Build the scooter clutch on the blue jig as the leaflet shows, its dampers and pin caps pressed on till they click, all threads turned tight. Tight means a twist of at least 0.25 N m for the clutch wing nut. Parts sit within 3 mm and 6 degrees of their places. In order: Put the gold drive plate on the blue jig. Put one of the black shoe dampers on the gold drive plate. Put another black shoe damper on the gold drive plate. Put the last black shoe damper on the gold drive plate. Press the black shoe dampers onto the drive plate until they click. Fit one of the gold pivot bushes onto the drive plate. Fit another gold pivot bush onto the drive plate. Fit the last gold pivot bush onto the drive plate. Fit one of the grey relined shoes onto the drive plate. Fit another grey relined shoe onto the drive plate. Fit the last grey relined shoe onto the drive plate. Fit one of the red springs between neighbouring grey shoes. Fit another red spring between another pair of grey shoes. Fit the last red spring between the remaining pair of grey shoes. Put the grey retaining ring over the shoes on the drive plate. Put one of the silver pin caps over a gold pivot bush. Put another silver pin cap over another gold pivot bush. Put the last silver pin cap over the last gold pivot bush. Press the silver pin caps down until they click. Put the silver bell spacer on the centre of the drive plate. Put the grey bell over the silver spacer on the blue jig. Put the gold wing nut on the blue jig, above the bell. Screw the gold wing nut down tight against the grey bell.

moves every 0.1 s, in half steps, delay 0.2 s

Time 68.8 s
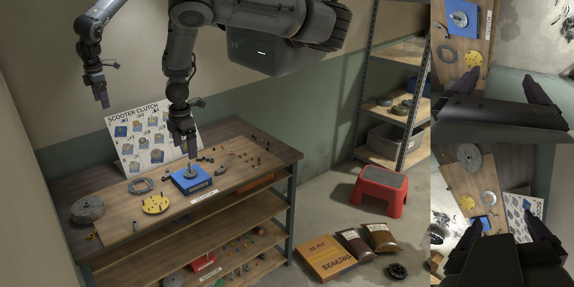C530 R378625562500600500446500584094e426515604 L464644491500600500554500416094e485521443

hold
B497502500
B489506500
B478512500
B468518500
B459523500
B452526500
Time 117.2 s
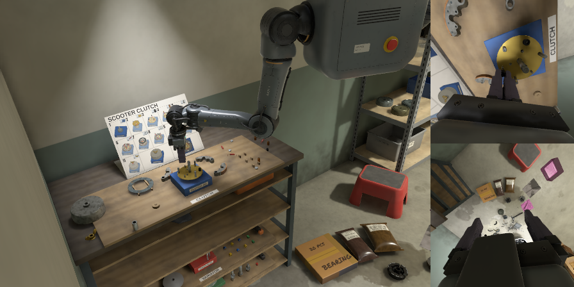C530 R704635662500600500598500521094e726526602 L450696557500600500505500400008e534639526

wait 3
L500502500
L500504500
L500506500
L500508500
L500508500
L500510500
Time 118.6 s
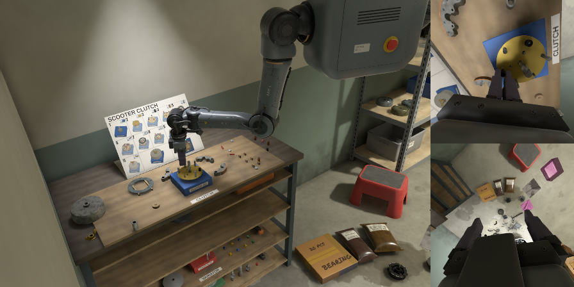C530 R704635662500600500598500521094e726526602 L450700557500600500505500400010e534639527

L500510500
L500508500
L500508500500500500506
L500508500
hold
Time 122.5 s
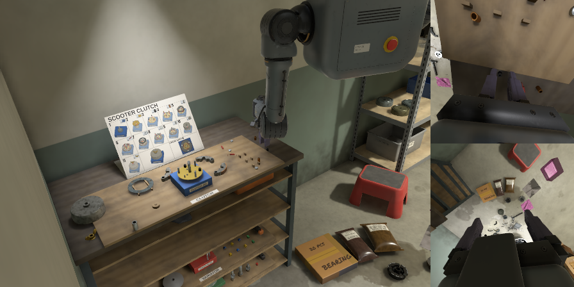C530 R703635662500600500598500521094e726526602 L548713610499600499445500583026e542640523

L508510504
hold
hold
L500500500
hold
hold
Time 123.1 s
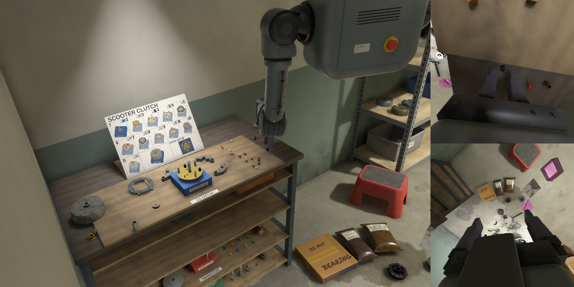C530 R704635662500600500598500521094e726526602 L551715612500600500446501584026e542640525

hold
L502514500
L502528500
L500530500
L498524502
hold
L500504500502500500500
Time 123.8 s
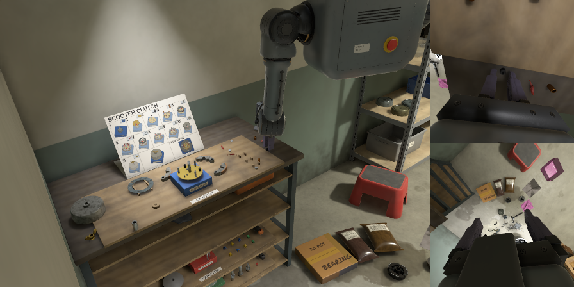C530 R703635662500600500598500521094e726526602 L551720612500600499446501584026e540639527

hold
L500500498500500500497
L500498500500500500497
hold
hold
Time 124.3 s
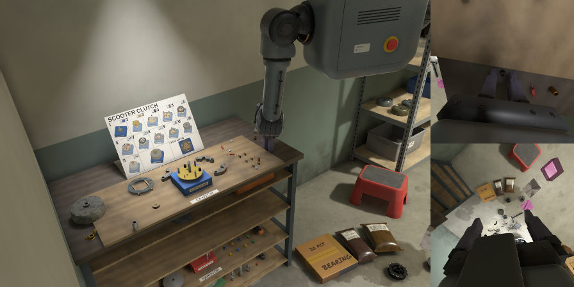C530 R703635662500600500598500521094e726526602 L551721612500600500446500584026e540639527

L500500500500500500497
hold
L500500500500500500497
hold
L500500500500500500497
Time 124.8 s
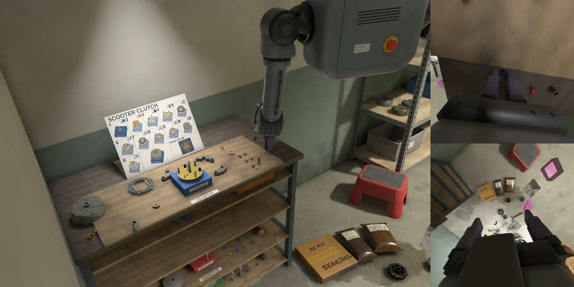C530 R704635662500600500598500521094e726526602 L551721612500600500446500584017e540639527

hold
L500500500500500500497
hold
L500500500500500500497
hold
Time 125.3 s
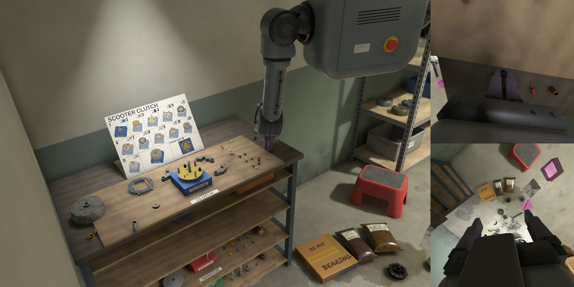C530 R704635662500600500598500521094e726526602 L551721612500600500446500584012e540639527

hold
hold
L500500500500500500497
hold
hold
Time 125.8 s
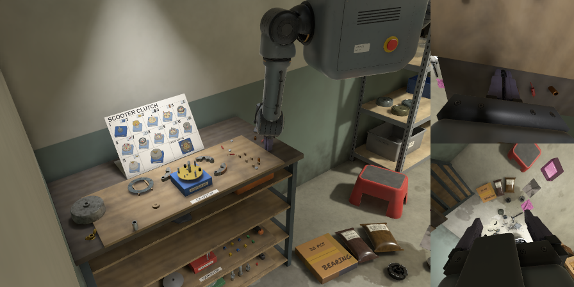C530 R704635662500600500598500521094e726526602 L551721612500600500446500584009e540639527

hold
Le487498509
Le475496516
L500500502e471496518
Le471496520
Le469494522
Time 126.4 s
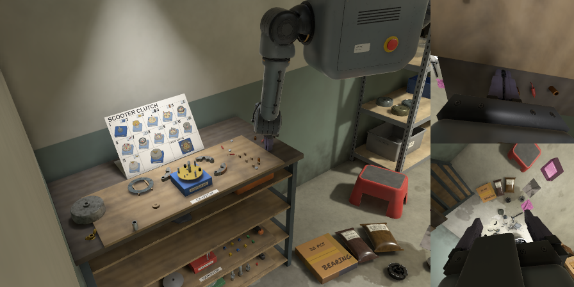C530 R703635662500600500598500521094e726526602 L551721612500600500446500584008e535639529

L498500500e466490526
Le466488528
Le466488530
Le464486534
Le462484536
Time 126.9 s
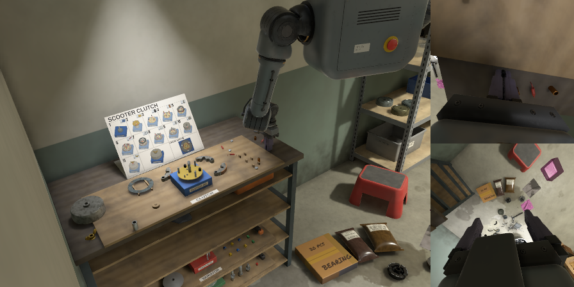C530 R703635662500600500598500521094e726526602 L551721612500600500446500584008e526636536

Le464480536
Le464478538
Le463476540
Le465474540
Le469470540
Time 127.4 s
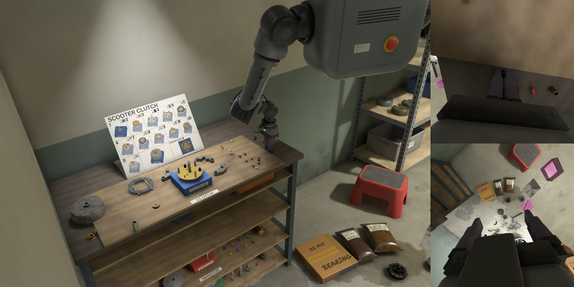C530 R704635662500600500598500521094e726526602 L551721612500600500446500584008e515631546

L498490500e474476530
L496472498e481486513
L479462483500498500500e468488492
L446462461500492500500e446482465
L420466441498488500500
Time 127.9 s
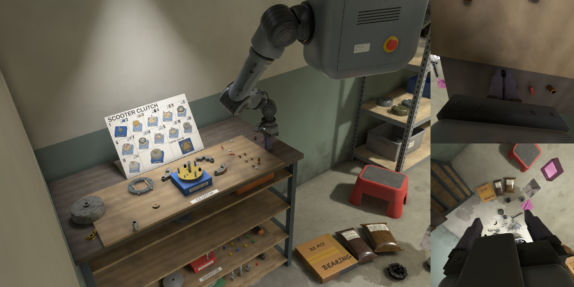C530 R704635662500600500598500521094e726526602 L550717611500600501446500584008e507625551

L408468432498484500500
L406470430500484500500
L402468428500484500500
L402468428500484500500
L404468430500486500500
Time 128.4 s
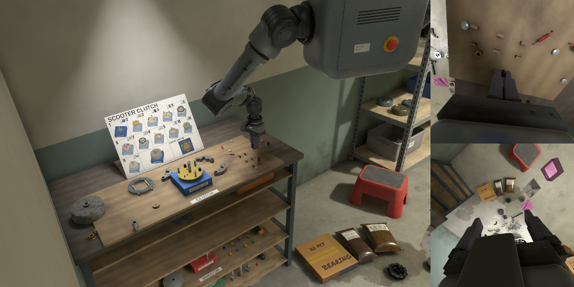C530 R704635662500600500598500521094e726526602 L528708594500600500435500576008e487615531

L406470430500486498500
L404470430498486498500
L404468430498484500500
L404468430500484500500
L404468428500484500500
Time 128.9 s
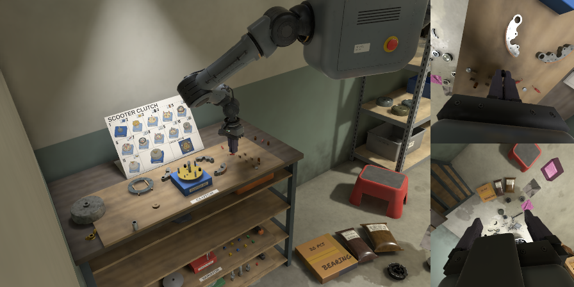C530 R703635662500600500598500521094e726526602 L501699575500600500425500566008e471593513

L402468430500486500500
L404468432500486500500
L404468430500484500500
L404474430500484500500
L406486430500482500500
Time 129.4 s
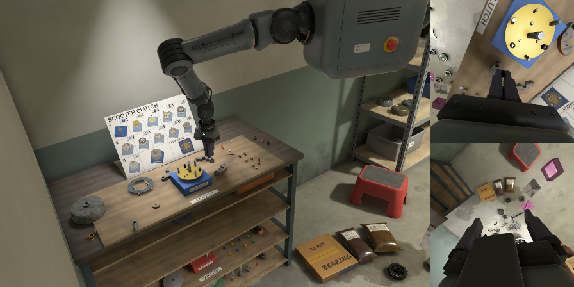C530 R703635662500600500598500521094e726526602 L472689553500600500415500553008e462559510

L422506441500484500500
L449530459
L473540478
L491536491
L496522498
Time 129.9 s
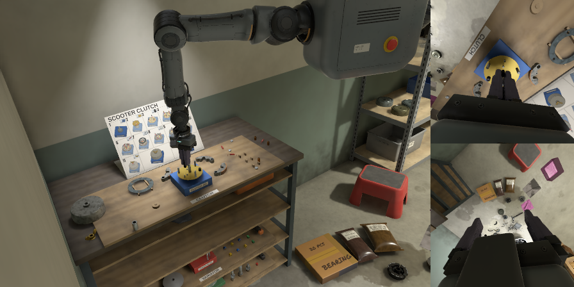C530 R703635662500600500598500521094e726526602 L455692540500600500410500544008e462553512

hold
L500502500
hold
hold
hold
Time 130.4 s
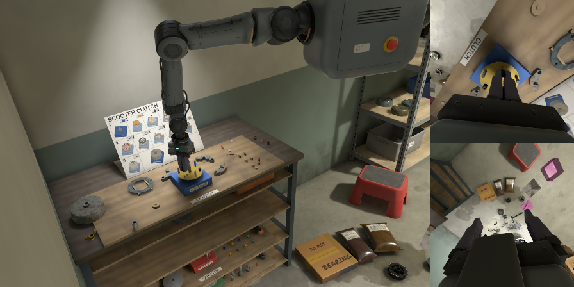C530 R704635662500600500598500521094e726526602 L454696540500600500410500544008e462557510

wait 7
L500500502
L498504502
L498508502
L500510502
L500510500
L500510500
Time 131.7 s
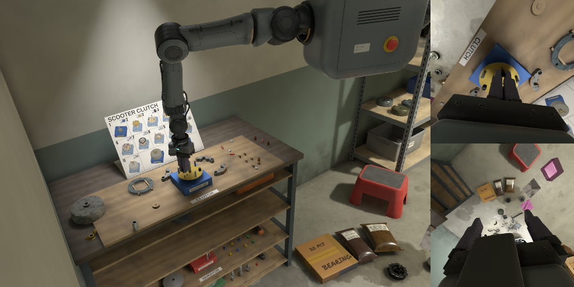C530 R704635662500600500598500521094e726526602 L454697540500600500410500544008e462559510

L500512500
L500512500
L502512500
L500510500500500500506
L500510500
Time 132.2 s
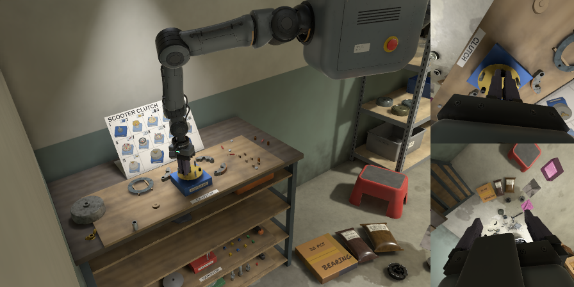C530 R703635662500600500598500521094e726526602 L454700540500600500410500544010e463563508

L500512500502500500506
L500510500
hold
L500500500
hold
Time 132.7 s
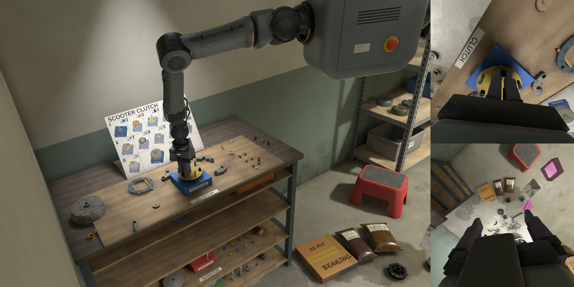C530 R704635662500600500598500521094e726526602 L454702540500600501410500544011e463565508

L500500500498500500506
hold
hold
hold
L500500500502500500510
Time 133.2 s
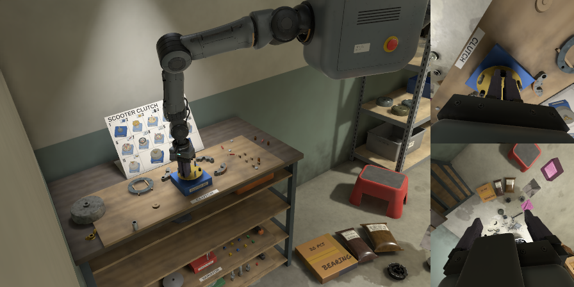C530 R704635662500600500598500521094e726526602 L454702540500600500410500544011e463565508

L500500500502500500509
hold
hold
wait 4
L500480500
L502462504500500500540
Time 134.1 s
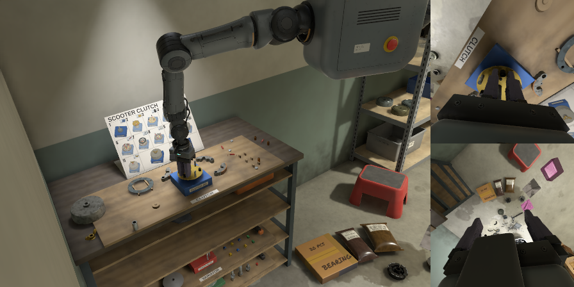C530 R704635662500600500598500521094e726526602 L454702540500600500410500544020e463565508

L510458525500500500540
L523470546500500500540
L529494556500502500540
L527518550500502498540
L520526533500500498530
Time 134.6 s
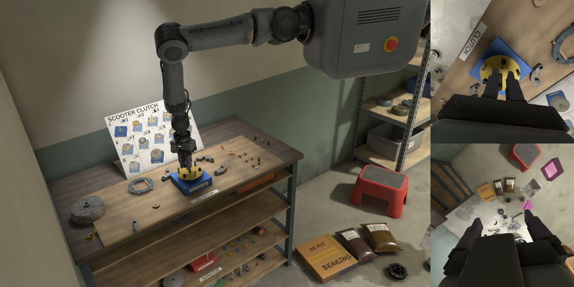C530 R703635662500600500598500521094e726526602 L457694547499600501410499545028e462561510

L509522519
L502512506
hold
hold
hold
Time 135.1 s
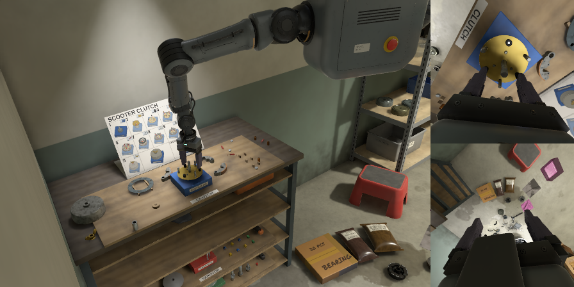C530 R704635662500600500598500521094e726526602 L460699553500600501411500545065e464569508

hold
L500504500
L500508500
L500510500
L500512500
L502514500
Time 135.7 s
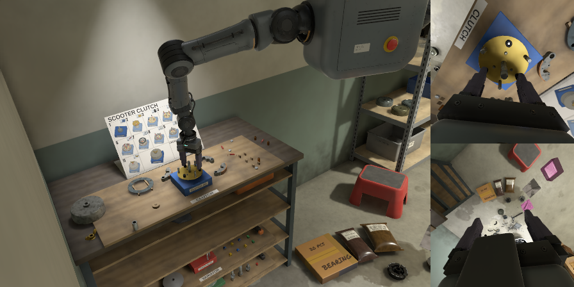C530 R703635662500600500598500521094e726526602 L460700553500600501411500545065e464571508

L502520500
L502524500
L502528500
L504502500500500500500
L502502500
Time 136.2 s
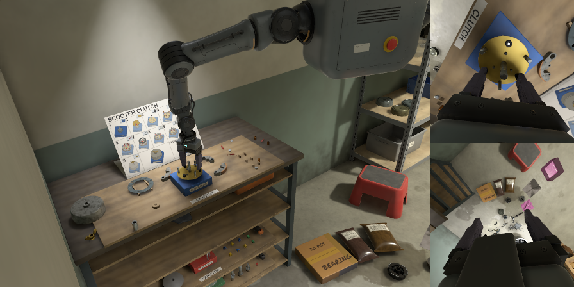C530 R703636662500600500598500521094e726525603 L460701553500600500411500545066e464571508

L500502502
hold
hold
hold
L496496498500508502500
L492492496500518502500
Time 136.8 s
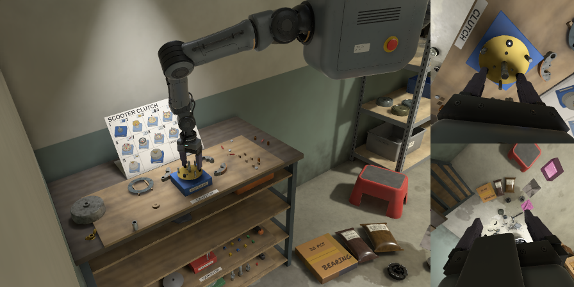C530 R703635662500600500598500521094e726526602 L460701553501600500411500545065e464571508

L488492493500538500500
L487494491500558498500
L483494489500572500500
L479492489500576500500
L481494487500574500500
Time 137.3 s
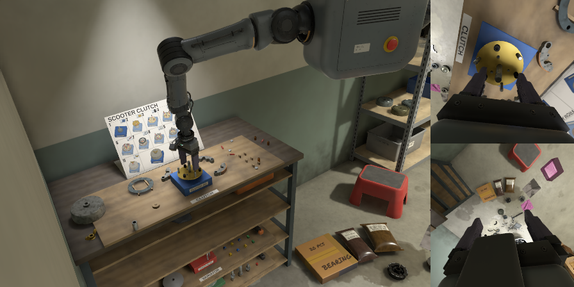C530 R704635662500600500598500521094e726526602 L457699551500600500437500578065e463568508

L483494489500570500500
L489498491500556500500
L492502496500540500500
L494508496500524500500
L496512498500510500500
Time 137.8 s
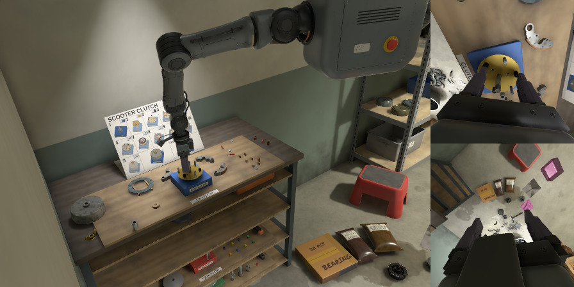C530 R703635662500600500598500521094e726526602 L453698548500600500490500599065e463565509

L498510498
hold
hold
hold
L500506500
L500510500
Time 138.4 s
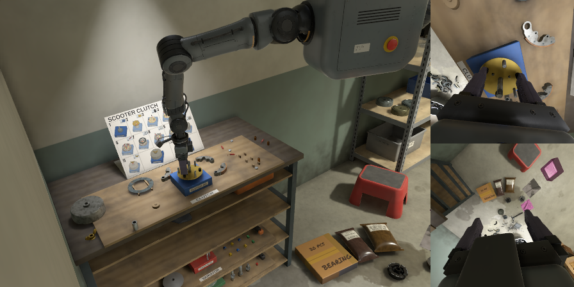C530 R703635662500600500598500521094e726526602 L453700548500600500494500600065e463567508

L500512500
L500514500
L500518500
L500522500
L500528500
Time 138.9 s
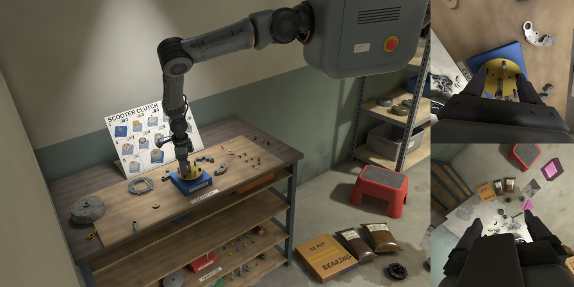C530 R703635662500600500598500521094e726525602 L452701548501600500494500600065e464569508

L502502502500500500500
L502502500
hold
hold
hold
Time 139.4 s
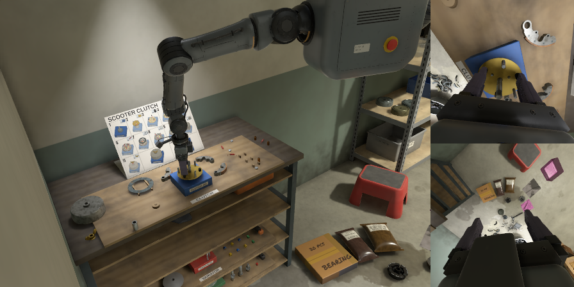C530 R703635662500600500598500521094e726526602 L453701548501600500494500600065e463568508

hold
L498484498500500502500
L500462500
L509440513
L526434528500500500497
L551460551
